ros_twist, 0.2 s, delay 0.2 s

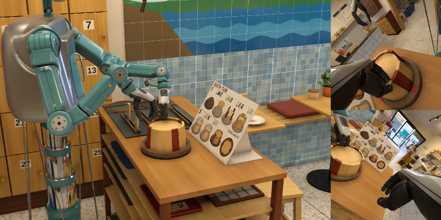R 404 -264 263, 0 1 -100, 99 14 0, 19, tips 15 30 125, 21 64 126, 4 64 125. L 507 86 132, 1 3 -100, -1 100 3, 6, tips 15 -37 124, 21 -58 125, 4 -58 125. Base. Camera 332 -1879 864, 9 94 -33, 99 -10 -1

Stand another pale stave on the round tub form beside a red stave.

right_twist: {linear: {x: 0.000, y: 0.000, z: 0.000}, angular: {x: 0.00, y: 0.00, z: 0.00}}
right_gripper: {position: 0.020}
right_thumb: {thumb_x: 0.000, thumb_y: 0.000, thumb_z: 0.000}
right_index: {index_x: 0.000, index_y: 0.000, index_z: 0.000}
right_middle: {middle_x: 0.000, middle_y: 0.000, middle_z: 0.000}
left_twist: {linear: {x: 0.000, y: 0.000, z: 0.000}, angular: {x: 0.00, y: 0.00, z: 0.00}}
left_gripper: {position: 0.013}
left_thumb: {thumb_x: 0.001, thumb_y: 0.010, thumb_z: 0.001}
left_index: {index_x: 0.000, index_y: -0.012, index_z: 0.001}
left_middle: {middle_x: 0.000, middle_y: -0.012, middle_z: 0.001}
cmd_vel: {linear: {x: 0.000, y: 0.000}, angular: {z: 0.00}}
